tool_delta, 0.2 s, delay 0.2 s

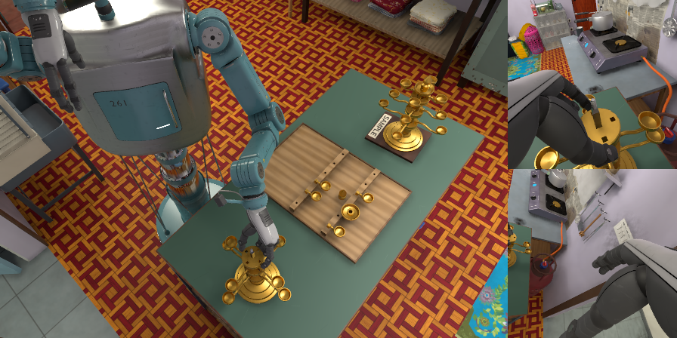R -377 484 527, 0 100 0, 15 0 -99, 96, tips 15 -12 123, 21 106 124, 4 106 125. L -58 902 317, -34 85 -39, -77 -1 64, 38, tips 15 -9 124, 15 -80 125, 7 -44 63. Base. Camera 1939, -5 84 54, 100 7 0

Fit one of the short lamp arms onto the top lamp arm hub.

R500500500 L500500500500500500512t500506500i500490500m500500506 B500500500
